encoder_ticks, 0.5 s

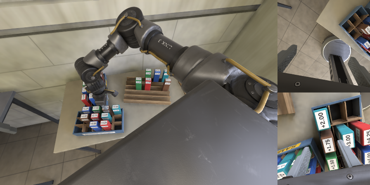R joints 91 3 -117 95 -63 -1 -58, 472 -44 1023, 0 0 -100, -86 51 0, 58. L joints 127 48 -122 126 -74 17 164, 430 331 1237, 0 0 -100, 0 -100 0, 110. Torso joints 937. Base. Head -35 57. Camera 107 -38 1619, 44 -31 -84, -57 -82 0
3086,2083,713,3129,1336,2035,1389,58,3491,2593,663,3481,1212,2247,3911,110,937,0,0,2048,1654,2700

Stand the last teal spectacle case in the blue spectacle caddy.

3144,2299,675,3274,1346,2019,1317,58,3485,2595,660,3482,1215,2239,3911,110,942,0,0,2048,1654,2700
